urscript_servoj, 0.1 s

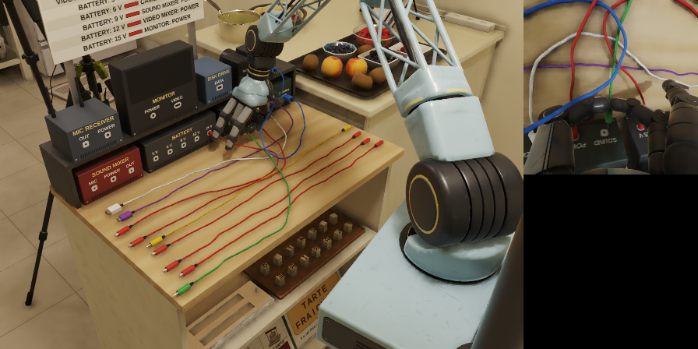R joints 42 52 17 86 -3 44 -109, 745 -340 44, 10 17 -98, 17 97 19, 0, tips 0 -13 158, 30 95 176, 0 8 160, -30 94 176. Torso joints 493. Camera -56 687 832, 48 -66 -59, -81 -59 0
servoj([0.7321, 0.9022, 0.3048, 1.4981, -0.0481, 0.7662, -1.8980])
rq_move(255)
set_thumb([0.000, -0.013, 0.158])
set_index([0.030, 0.095, 0.176])
set_middle([0.000, 0.008, 0.160])
set_ring([-0.030, 0.094, 0.176])
set_torso([0.493])

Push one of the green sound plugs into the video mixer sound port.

servoj([0.7359, 0.9157, 0.3025, 1.4915, -0.0514, 0.7528, -1.9020])
rq_move(254)
set_thumb([0.000, -0.007, 0.155])
set_index([0.030, 0.094, 0.176])
set_middle([0.000, -0.002, 0.154])
